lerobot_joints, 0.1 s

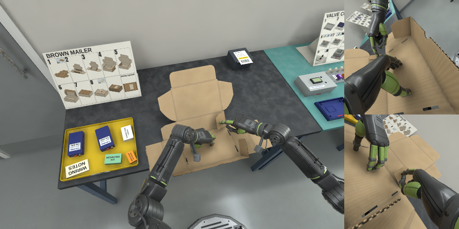R joints 24 27 -28 96 42 -50 -8, 556 -123 36, 27 18 -95, 78 54 32, 0, tips 33 78 95, 29 110 121, 6 40 64, -10 38 59, -22 37 55. L joints 49 22 -54 77 74 -68 -45, 511 42 17, 1 0 -100, -15 99 0, 80, tips 14 -1 125, 21 -96 126, 3 -96 125, -13 -97 122, -28 -97 106. Torso joints 463. Base. Camera 198 252 848, 53 -11 -84, -22 -97 -1
{"right_j1.pos": 24.2, "right_j2.pos": 26.9, "right_j3.pos": -27.6, "right_j4.pos": 96.4, "right_j5.pos": 41.8, "right_j6.pos": -49.8, "right_j7.pos": -8.2, "right_grip.pos": 0, "right_thumb_x.pos": 32.6, "right_thumb_y.pos": 78.2, "right_thumb_z.pos": 94.5, "right_index_x.pos": 28.8, "right_index_y.pos": 110.4, "right_index_z.pos": 121.4, "right_middle_x.pos": 5.7, "right_middle_y.pos": 39.9, "right_middle_z.pos": 63.8, "right_ring_x.pos": -9.9, "right_ring_y.pos": 37.5, "right_ring_z.pos": 58.8, "right_little_x.pos": -22.1, "right_little_y.pos": 37.2, "right_little_z.pos": 54.9, "left_j1.pos": 49.1, "left_j2.pos": 22.3, "left_j3.pos": -53.5, "left_j4.pos": 77.1, "left_j5.pos": 74.4, "left_j6.pos": -68.1, "left_j7.pos": -45.0, "left_grip.pos": 83, "left_thumb_x.pos": 14.3, "left_thumb_y.pos": -1.4, "left_thumb_z.pos": 124.6, "left_index_x.pos": 20.8, "left_index_y.pos": -95.9, "left_index_z.pos": 125.9, "left_middle_x.pos": 3.3, "left_middle_y.pos": -96.2, "left_middle_z.pos": 124.8, "left_ring_x.pos": -12.5, "left_ring_y.pos": -97.4, "left_ring_z.pos": 121.9, "left_little_x.pos": -27.7, "left_little_y.pos": -97.4, "left_little_z.pos": 106.0, "t1.pos": 462.8, "forward.pos": 0.0, "left.pos": 0.0, "turn_left.pos": 0.0}

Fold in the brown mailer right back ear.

{"right_j1.pos": 29.4, "right_j2.pos": 34.9, "right_j3.pos": -29.5, "right_j4.pos": 89.8, "right_j5.pos": 69.2, "right_j6.pos": -50.2, "right_j7.pos": -31.3, "right_grip.pos": 0, "right_thumb_x.pos": 32.9, "right_thumb_y.pos": 77.8, "right_thumb_z.pos": 95.2, "right_index_x.pos": 28.2, "right_index_y.pos": 109.7, "right_index_z.pos": 121.9, "right_middle_x.pos": 5.7, "right_middle_y.pos": 39.5, "right_middle_z.pos": 64.2, "right_ring_x.pos": -10.0, "right_ring_y.pos": 37.6, "right_ring_z.pos": 59.3, "right_little_x.pos": -22.1, "right_little_y.pos": 37.9, "right_little_z.pos": 54.1, "left_j1.pos": 48.5, "left_j2.pos": 22.2, "left_j3.pos": -53.9, "left_j4.pos": 76.0, "left_j5.pos": 74.3, "left_j6.pos": -68.1, "left_j7.pos": -45.7, "left_grip.pos": 86, "left_thumb_x.pos": 14.8, "left_thumb_y.pos": 1.8, "left_thumb_z.pos": 124.3, "left_index_x.pos": 20.8, "left_index_y.pos": -95.8, "left_index_z.pos": 125.9, "left_middle_x.pos": 3.7, "left_middle_y.pos": -96.1, "left_middle_z.pos": 125.8, "left_ring_x.pos": -12.5, "left_ring_y.pos": -97.5, "left_ring_z.pos": 121.9, "left_little_x.pos": -27.6, "left_little_y.pos": -97.5, "left_little_z.pos": 106.0, "t1.pos": 462.6, "forward.pos": 0.0, "left.pos": 0.1, "turn_left.pos": 0.0}
